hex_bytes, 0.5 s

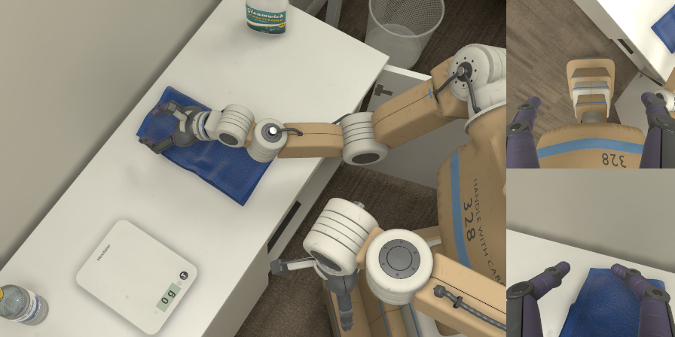R -263 1182 571, -83 50 25, 29 1 96, 52, tips 0 -35 146, 0 34 147. L 96 885 176, 7 100 1, -20 0 98, 126, tips 0 75 146, 0 -74 147. Camera 1996, -3 93 37, 100 3 0

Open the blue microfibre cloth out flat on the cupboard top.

6B683EA2370B7A1867C7280086F7FE8007957FF800800800800800800000800800800800800800
